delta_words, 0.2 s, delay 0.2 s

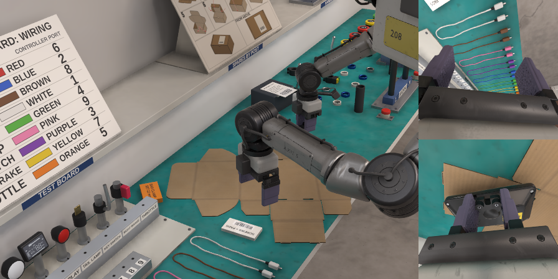R 271 948 1683, 0 100 0, 44 0 -90, 36. L 73 778 1099, 0 100 0, 44 0 -90, 94. Base. Camera 1816, -3 51 86, 100 5 0

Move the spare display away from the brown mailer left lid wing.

R right 69 away 68 cw 4 close 10 L right 0 B500500500
